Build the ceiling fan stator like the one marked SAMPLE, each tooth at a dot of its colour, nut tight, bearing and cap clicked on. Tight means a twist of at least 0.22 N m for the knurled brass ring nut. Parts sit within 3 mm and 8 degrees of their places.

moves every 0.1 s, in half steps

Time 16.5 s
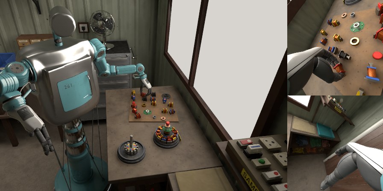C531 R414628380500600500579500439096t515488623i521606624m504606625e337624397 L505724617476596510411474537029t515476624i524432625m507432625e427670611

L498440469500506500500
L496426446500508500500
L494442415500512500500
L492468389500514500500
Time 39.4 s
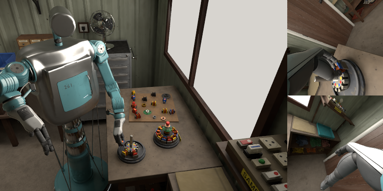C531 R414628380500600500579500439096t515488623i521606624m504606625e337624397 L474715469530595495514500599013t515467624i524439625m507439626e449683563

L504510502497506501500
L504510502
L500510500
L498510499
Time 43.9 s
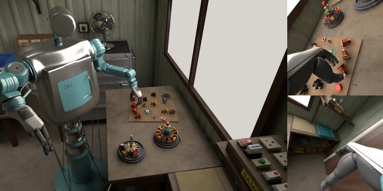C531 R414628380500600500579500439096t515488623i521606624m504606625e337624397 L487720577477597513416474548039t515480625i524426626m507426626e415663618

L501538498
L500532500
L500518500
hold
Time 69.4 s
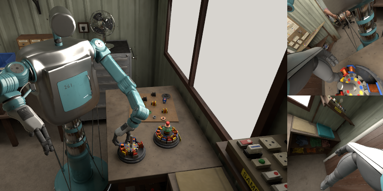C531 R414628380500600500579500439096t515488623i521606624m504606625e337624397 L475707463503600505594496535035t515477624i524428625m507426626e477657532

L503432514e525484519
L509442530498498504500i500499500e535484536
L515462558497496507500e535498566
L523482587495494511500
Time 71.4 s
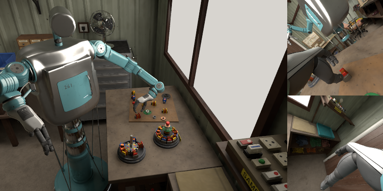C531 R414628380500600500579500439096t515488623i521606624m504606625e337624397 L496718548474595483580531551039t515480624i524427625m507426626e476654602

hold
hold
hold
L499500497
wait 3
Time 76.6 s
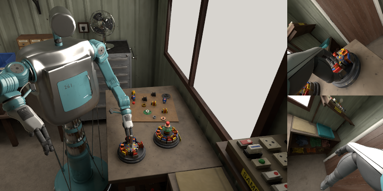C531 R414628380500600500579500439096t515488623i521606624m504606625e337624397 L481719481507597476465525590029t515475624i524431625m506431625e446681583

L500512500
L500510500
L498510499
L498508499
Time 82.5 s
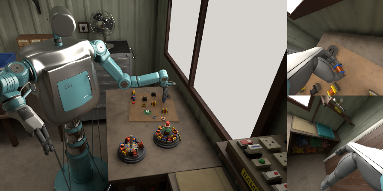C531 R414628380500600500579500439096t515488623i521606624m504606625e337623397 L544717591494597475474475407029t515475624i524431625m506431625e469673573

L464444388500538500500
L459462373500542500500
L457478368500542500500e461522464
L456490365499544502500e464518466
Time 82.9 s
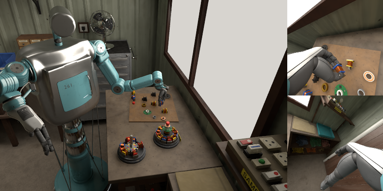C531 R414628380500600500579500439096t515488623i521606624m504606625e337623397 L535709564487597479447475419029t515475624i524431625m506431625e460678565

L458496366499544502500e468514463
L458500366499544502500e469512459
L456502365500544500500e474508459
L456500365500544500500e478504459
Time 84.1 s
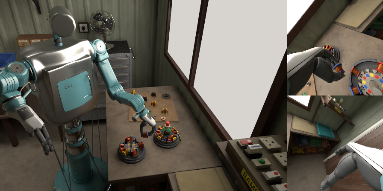C531 R414628380500600500579500439096t515488623i521606624m504606625e337624397 L506709479477597500403477498029t515475624i524431625m506431625e457675542

L467502402499532502500e545464469
L477510430499522502500e527474472
L487518458497514501500
L495526481
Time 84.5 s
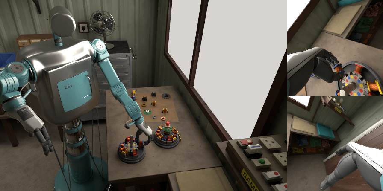C531 R414628380500600500579500439096t515488623i521606624m504606625e337624397 L502712466477597504404476513029t515475624i524431625m506431625e463670536

L500526496
L500518500
hold
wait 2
L501500503
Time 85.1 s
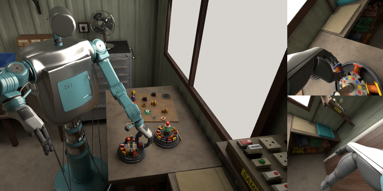C531 R414628380500600500579500439096t515488623i521606624m504606625e337624397 L502715465476597503404476513029t515475624i524431625m506431625e462670536

L501502503497500501500
L500506500497500503500
L500508500
L500510500
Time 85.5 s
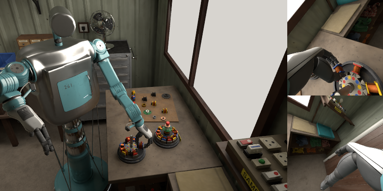C531 R414628380500600500579500439096t515488623i521606624m504606625e337624397 L502717466475597502404475514029t515475624i524431625m506431625e462671536

L500510500
L500512500
L499512502t500486496
L500512500
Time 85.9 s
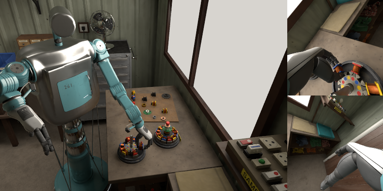C531 R414628380500600500579500439096t515488623i521606624m504606625e337624397 L502719466475597502404475514029t515475624i524431625m506431625e462671536

L500510500
L500510500
L500512500
L500508500
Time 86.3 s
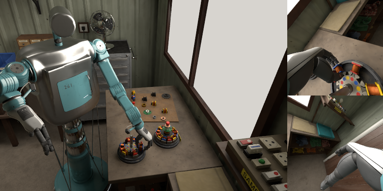C531 R414628380500600500579500439096t515488623i521606624m504606625e337624397 L502722466475597502404475513029t515475624i524431625m506431625e461671536

hold
hold
Lt500490498i500505499m500504499
L499496502t500498500i500501500m500501500
L500484504500498500500t500501500i500499500m500499500
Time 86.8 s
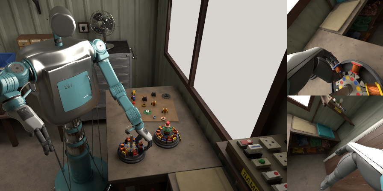C531 R414628380500600500579500439096t515488623i521606624m504606625e337624397 L502722466475597502404475514030t515476624i524431625m506431625e461672536

L502470512500496500500t500501500i500498500m500499500
L502462538500486500500t500502500i500498500m500498500e518502531
L501464565502474501500t500503500i500498500m500497500e530504558
L502478600502460501500t500503500i500497500e521514580
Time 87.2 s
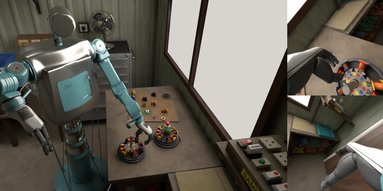C531 R414628380500600500579500439096t515488623i521606624m504606625e337623397 L502714473475597499403475503035t515478624i524428626m506428626e465672543

L501492624502448501500i500498500e490528587
L498500637501442503500m500499500e468532588
L495500643501442503500
L495502645502440501500
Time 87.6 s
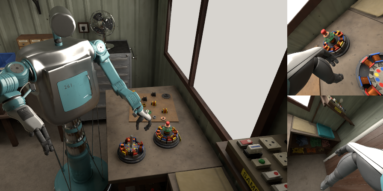C531 R414628380500600500579500439096t515488623i521606624m504606625e337623397 L502713501477597489410474466038t515479624i524426626m506426626e460678562

L494502642502440501500
L491500633502444501500e448514569
L489500621502448501500e409526521
L486502624502448501500e380532481
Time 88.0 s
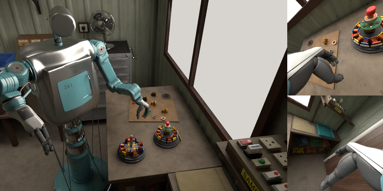C531 R414628380500600500579500439096t515488623i521606624m504606625e337623397 L500713528483597480431474433038t515479624i524426626m506426626e447682575

L481504637504444502500e387524475
L476504644504440502500e411510490
L473506645502440501500e433502501
L471510644502440501500e448500511
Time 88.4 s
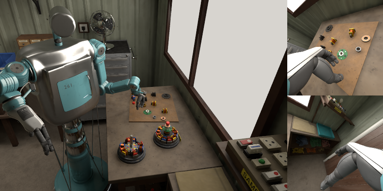C531 R414628380500600500579500439096t515488623i521606624m504606625e337623397 L496713557491596475465473410038t515479624i524426626m506426626e427685572

L470512641502440501500e461498516
L466512640504440502500e470496520
L465512639502440501500e478494521
L464512630502444501500
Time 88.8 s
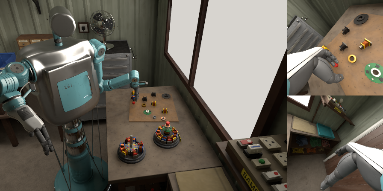C531 R414628380500600500579500439096t515488623i521606624m504606625e337624397 L490716587502596473506473404038t515479624i524426626m506426626e420685576

L467512618502450501500
L474508591502460501500
L480506559502474501500
L490504530502486501500
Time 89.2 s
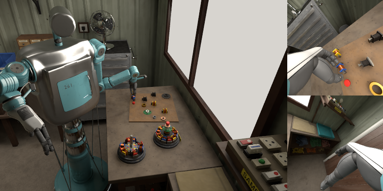C531 R414628380500600500579500439096t515488623i521606624m504606625e337624397 L484717607509596475534473410038t515479624i524426626m506426626e420684579

hold
L499500502
hold
Li500501500m500501500
L501512498t501497500i500502500m500502500
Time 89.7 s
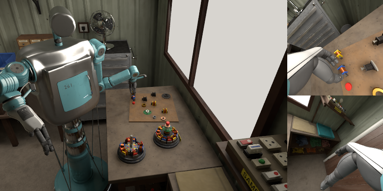C531 R414628380500600500579500439096t515488623i521606624m504606625e337624397 L484718608510597476536474410038t515479624i524426626m506426626e420684579

L501530498t501492499i499504499m500504499
L501538498t500497500i500502500m500502500
L501536498t500502500i500499500m500499500
L500524500i500499500m500499500
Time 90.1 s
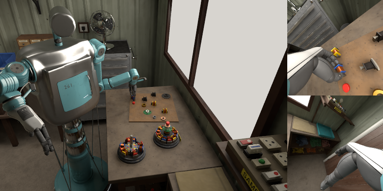C531 R414628380500600500579500439096t515488623i521606624m504606625e337624397 L484725608510597476536474410032t515476624i524429625m506429625e419684577

hold
L500502500500500500500
hold
hold
Lt500494500i500505500m500506500
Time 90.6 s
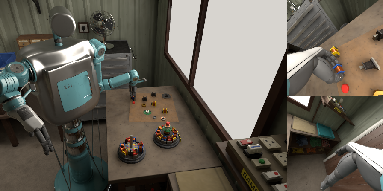C531 R414628380500600500579500439096t515488623i521606624m504606625e337624397 L484726608510597476536474410035t515478624i523429625m506428625e418684577

Lt500489500i500510500m500510500
L500502500t500496500i500501500m500501500
Lt501491498i500501499m500502498
L500502500t501484495i499504498m500504497
hold
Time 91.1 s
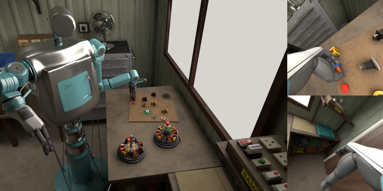C531 R414628380500600500579500439096t515488623i521606624m504606625e337624397 L484726608510597476536474410030t515475624i524431625m507431625e418684577

L499490493500506500500t501484496i499508498m499508498
L499474480500514500500e492498510
L502450458500528500500t501485497e488496513
L503426434500546500500e491498501
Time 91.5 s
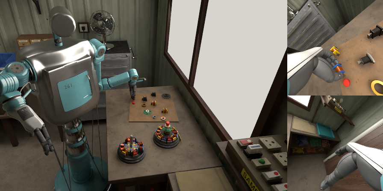C531 R414628380500600500579500439096t515488623i521606624m504606625e337624397 L484720603507597475526474407029t515474624i524431625m506431625e417684578

L504428411500562500500e489500485
L504452389500574500500e481498499
L501478375499582502500e479494515
L498492374499586502500
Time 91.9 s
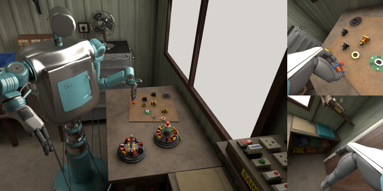C531 R414628380500600500579500439096t515488623i521606624m504606625e337624397 L484709581494597476476475406029t515474624i524431625m506431625e413683578

L496498373500588500500
L493500370498586499500e509496530
L489502370498586499500e543492559
L481502371497586501500e560494553
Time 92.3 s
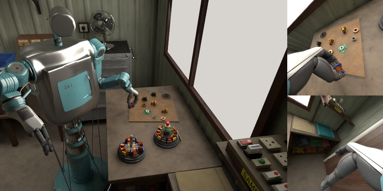C531 R414628380500600500579500439096t515488623i521606624m504606625e337624397 L482709553481597485424476439029t515474624i524431625m506431625e416682585

L473502372497586501500e559500520
L467502370497586501500e545508484
L463500370497586501500e540510465
L459500369498586499500
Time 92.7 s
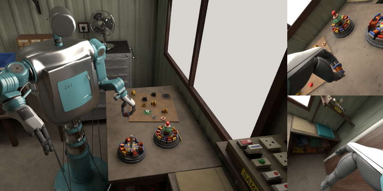C531 R414628380500600500579500439096t515488623i521606624m504606625e337624397 L475709527475597500403475496029t515474624i524431625m506431625e427683584

L456500370498588499500
L454502369497588501500
L459502369499586502500e571500432
L466500367499586502500e579492424
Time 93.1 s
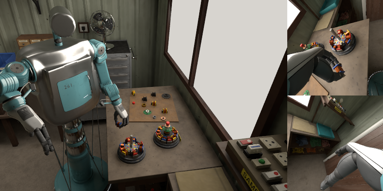C531 R414628380500600500579500439096t515488623i521606624m504606625e337623397 L465709500480597515420475555029t515474624i524431625m506431625e439684572

L482500369497586501500e594480419
L502500369497586501500e604464415
L530500374497584501500e606448411
L559500382497578503500e590438407
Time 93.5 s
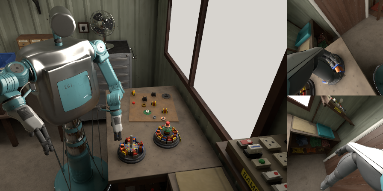C531 R414628380500600500579500439096t515488623i521606624m504606625e337623397 L465709473493597524469475592029t515474624i524431625m506431625e460677553

L579498398497568503500
L585498420497554501500
L573502443497536501500
L553512466497522501500
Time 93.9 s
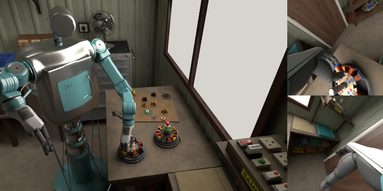C531 R414628380500600500579500439096t515488623i521606624m504606625e337623397 L481710455502597525509475596029t515474624i524431625m506431625e471665536

L531522482497510501500
L514528493
L503522497498500499500
L500512500
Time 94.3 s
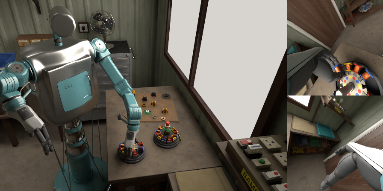C531 R414628380500600500579500439096t515488623i521606624m504606625e337623397 L485715453503597524513476596029t515474624i524431625m506431625e471663533

hold
hold
hold
hold
L500502500501504503500
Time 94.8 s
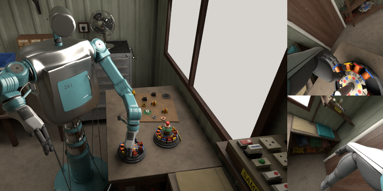C531 R414628380500600500579500439096t515488623i521606624m504606625e337623397 L485715453503597524514476596029t515474624i524431625m506431625e471663533

L500506500
L500508500
L498510499
L498510499
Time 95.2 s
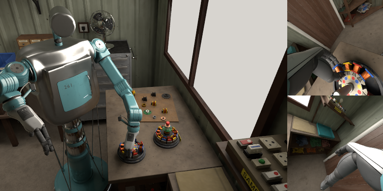C531 R414628380500600500579500439096t515488623i521606624m504606625e337623397 L485717453503597524515476596029t515474624i524431625m506431625e471663533

L500512500
L501512503
L500510500
L500510500
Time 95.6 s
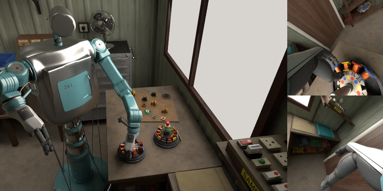C531 R414628380500600500579500439096t515488623i521606624m504606625e337623397 L485720453503597524515476596029t515474624i524431625m506431625e470664533

L500512500
L500512500
L500508500
hold
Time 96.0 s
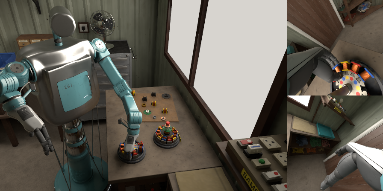C531 R414628380500600500579500439096t515488623i521606624m504606625e337623397 L485722453503597524515476596029t515474624i524431625m506431625e470664532

hold
L500498500t500486497i499507499m501507498
L500494500t500494499i500503500m500503499
L500482500t500501500i500499500m499500500
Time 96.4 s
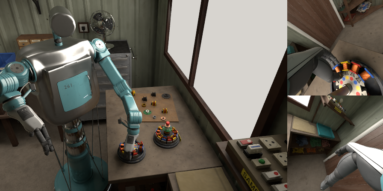C531 R414628380500600500579500439096t515488623i521606624m504606625e337623397 L485721453503597524515476596030t515475625i524430625m506430625e470664532

L502462501m499499500
L504428502t500501500i500498500m500498500
L508402506t500502500i500498500m500498500
L525398519499500502500t500504500i500497500m500497500
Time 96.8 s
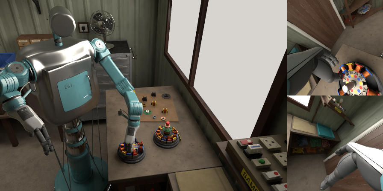C531 R414628380500600500579500439096t515488623i521606624m504606625e337623397 L486705454503597523515476596034t515477625i524428625m506428626e473662534

L546412536499498502500i500498500
L566442560497496501500m501499500
L579470582495494502500
L573490606493492501500
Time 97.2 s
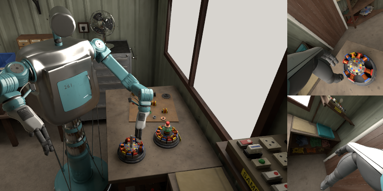C531 R414628380500600500579500439096t515488623i521606624m504606625e337623397 L501694468501598520512480597039t515480625i524426625m506426626e481659544

L558498621491490501500
L531500634491490501500
L508500639491490501500
L486504639491490501500
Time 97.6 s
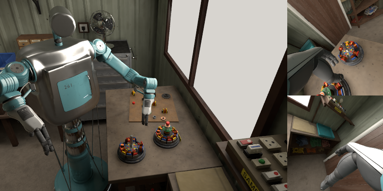C531 R414628380500600500579500439096t515488623i521606624m504606625e337623397 L506694497500599513505487599039t515480625i524426625m507426626e481662572

L472508638489488500500
L462514634488488502500
L458518628490490503500
L458522619491492501500
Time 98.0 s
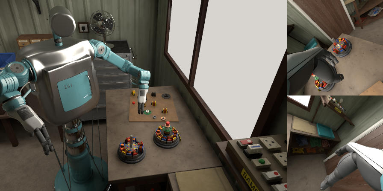C531 R414628380500600500579500439096t515488623i521606624m504606625e337623397 L498696525499600504497496600039t515480625i524426625m507426626e469658605

L460522609492492499500e403476599
L461524611491492501500e373502571
L462530625491490501500e355498559
L465532639491490501500e354484550
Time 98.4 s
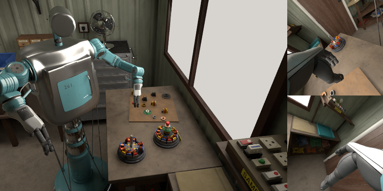C531 R414628380500600500579500439096t515488623i521606624m504606625e337623397 L490701549500600496490504599039t515480625i524426625m507426626e444655623

L467532644489490500500
L473532645489488500500
L478532642488488497500
L482532644488488497500
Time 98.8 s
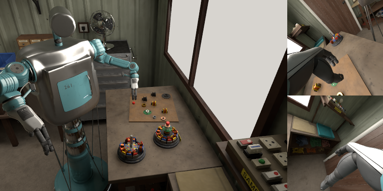C531 R414628380500600500579500439096t515488623i521606624m504606625e337624397 L485707579503599486483514597039t515480625i524426625m507426626e418650628

L484532645487488499500
L488532644487488499500
L491534643486490498500
L493532633486490498500
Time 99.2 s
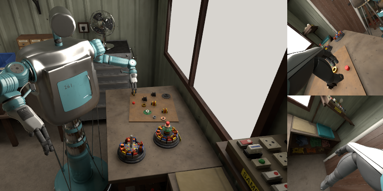C531 R414628380500600500579500439096t515488623i521606624m504606625e337624397 L484713609507597476475525594039t515480625i524426625m507426626e413650627

L493530616488490497500
L496526589492492499500
L495518559494496500500
L496512531
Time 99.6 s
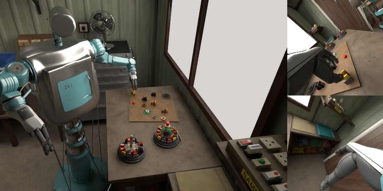C531 R414628380500600500579500439096t515488623i521606624m504606625e337624397 L483717626510595470472531591039t515480625i524426625m507426626e422652628

L497508512
hold
L498502499
L498500499500498500500
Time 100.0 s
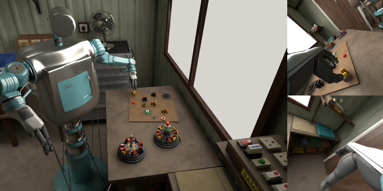C531 R414628380500600500579500439096t515488623i521606624m504606625e337624397 L483717627509595471472531591039t515480625i524426625m507426626e423652628

hold
hold
L500520500
L500540500499498502500
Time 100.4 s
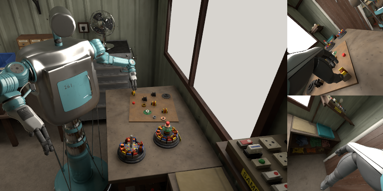C531 R414628380500600500579500439096t515488623i521606624m504606625e337624397 L483720627510595471471531590039t515480625i524426625m507426626e423652627

L501542498
L498534499
L500518500
hold
